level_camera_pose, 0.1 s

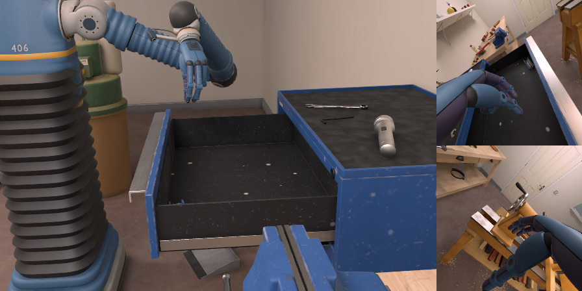R -634 142 783, 0 100 0, 5 0 -100, 116, tips 15 -27 139, 23 111 142, 6 111 142, -11 111 137. L -92 276 1177, -8 100 -5, -39 2 92, 22, tips 15 -23 144, 23 -59 142, 6 -60 142, -9 -32 70. Camera 492, -1 34 94, 100 4 0
R342535446500600500505500400116t500500500i500500500m500500500r500500500 L477569544492600495461502592022t500500500i500500500m500500500r500500500

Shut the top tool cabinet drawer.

R342536446500600500505500400116 L464570543490599496454499589022i500501500
